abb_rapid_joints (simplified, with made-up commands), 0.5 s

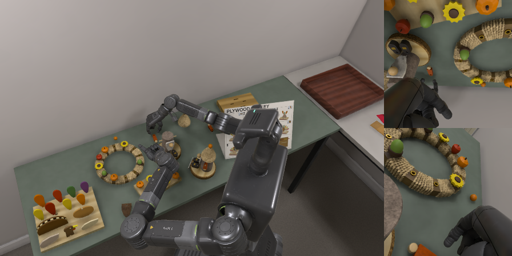R joints 37 36 -18 61 67 -67 -50, 557 -364 48, 0 0 -100, 75 66 0, 16, tips 15 25 124, 15 69 125, 6 44 74, -10 41 66, -21 39 60. L joints 67 13 -89 104 15 -59 -78, 498 -126 220, 95 -30 0, 16 48 87, 17, tips 15 -25 124, 15 -69 126, 6 -44 74, -9 -40 66, -22 -39 60. Torso joints 387. Base. Camera 50 636 1374, 18 -63 -75, -93 -36 7
T_ROB_R: MoveAbsJ [36.6,36.1,-18.2,61.3,66.8,-67.5,-49.8], v10, fine, tool0;
T_ROB_R: g_MoveTo 16.4;
T_ROB_R: Set_thumb [15.4,24.9,124.3];
T_ROB_R: Set_index [15.3,68.8,125.0];
T_ROB_R: Set_middle [6.4,43.8,74.2];
T_ROB_R: Set_ring [-9.8,40.6,66.2];
T_ROB_R: Set_little [-21.5,39.3,60.0];
T_ROB_L: MoveAbsJ [66.5,12.6,-88.7,103.8,15.3,-59.3,-77.6], v10, fine, tool0;
T_ROB_L: g_MoveTo 17.0;
T_ROB_L: Set_thumb [15.2,-24.6,124.2];
T_ROB_L: Set_index [15.0,-69.5,125.7];
T_ROB_L: Set_middle [6.2,-43.7,74.1];
T_ROB_L: Set_ring [-9.5,-40.3,65.9];
T_ROB_L: Set_little [-21.6,-38.8,59.7];
Set_torso [386.8];
Set_base [0.0,0.0,0.0];

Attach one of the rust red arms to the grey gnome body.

T_ROB_R: MoveAbsJ [36.4,34.0,-18.4,56.0,67.2,-64.6,-54.5], v80, fine, tool0;
T_ROB_R: g_MoveTo 16.6;
T_ROB_R: Set_thumb [15.5,24.6,124.4];
T_ROB_R: Set_index [15.2,69.0,125.0];
T_ROB_R: Set_middle [6.4,43.8,74.3];
T_ROB_R: Set_ring [-9.8,40.6,66.3];
T_ROB_R: Set_little [-21.3,39.3,60.1];
T_ROB_L: g_MoveTo 16.9;
T_ROB_L: Set_thumb [15.6,-24.6,123.9];
T_ROB_L: Set_index [14.5,-70.1,125.8];
T_ROB_L: Set_middle [6.1,-43.7,73.4];
T_ROB_L: Set_ring [-9.5,-40.3,66.0];
T_ROB_L: Set_little [-21.5,-38.7,59.7];
Set_base [-0.2,0.1,0.0];
